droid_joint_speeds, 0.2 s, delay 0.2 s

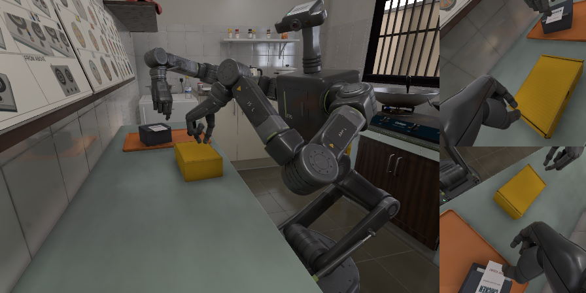R joints 113 33 -89 63 109 -98 -64, 581 -233 975, 6 -40 -92, -13 91 -40, 22, tips 15 21 124, 15 72 125, 6 44 74, -10 40 66, -22 39 60. L joints 73 29 -38 112 60 -100 31, 506 94 950, -4 -7 -100, -87 49 0, 0, tips 15 -37 124, 16 -56 125, 6 -43 75, -10 -40 66, -21 -39 60. Torso joints 184. Base. Camera 669 782 1169, -29 -90 -33, -95 31 -1

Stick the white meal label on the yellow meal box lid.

[-0.17, 0.09, -0.01, 0.04, -0.13, 0.13, -0.20, 0.77, 0.000, 0.000, 0.000, 0.000, 0.000, 0.000, 0.000, 0.000, 0.000, 0.000, 0.000, 0.000, 0.000, 0.000, 0.000, 0.00, 0.00, 0.00, 0.00, 0.00, 0.00, 0.00, 1.00, 0.000, 0.000, 0.000, 0.000, 0.000, 0.000, 0.000, 0.000, 0.000, 0.000, 0.000, 0.000, 0.000, 0.000, 0.000, 0.000, 0.000, 0.000, 0.00]
